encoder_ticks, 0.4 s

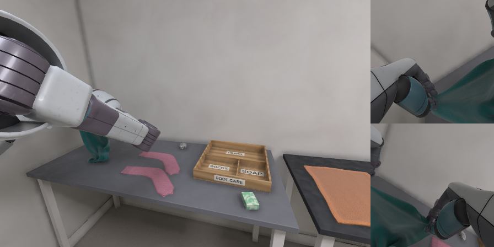R joints 66 6 -64 109 8 -105 66, 637 185 295, 21 0 -98, 98 0 21, 0, tips 22 46 154, 29 66 156, 6 61 155. L joints 27 35 7 121 33 -86 12, 646 399 285, 20 0 -98, -98 0 -20, 1, tips 22 -49 152, 29 -71 155, 5 -70 154. Torso joints 547. Base. Camera -190 -632 558, 91 30 -29, 30 -95 -4
2804,2122,1318,3289,2140,849,2804,0,22,46,154,29,66,156,6,61,155,2352,2451,2131,3423,2429,1070,2182,1,22,-49,152,29,-71,155,5,-70,154,547,0,0,2048

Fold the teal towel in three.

2817,2111,1295,3389,2115,750,2829,0,24,68,146,29,50,149,7,54,151,2292,2461,2225,3541,2468,1034,2195,0,23,-62,147,29,-59,150,6,-66,152,547,0,0,2048
